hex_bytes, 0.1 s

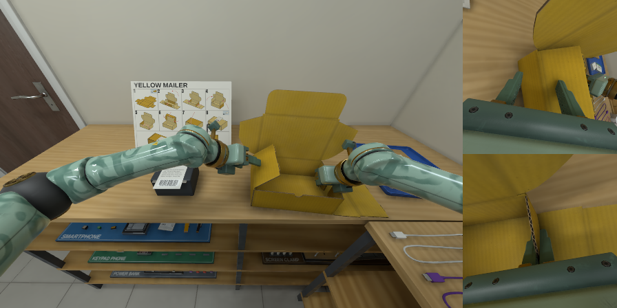R 305 393 359, 0 85 53, 100 2 -3, 3. L 52 312 364, 66 61 44, 75 -51 -43, 58. Base. Head 0 37. Camera 411, 0 60 80, 100 0 0

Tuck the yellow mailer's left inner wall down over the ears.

800800800800800800FF17D480F8368BC80E7F5756800800800800800
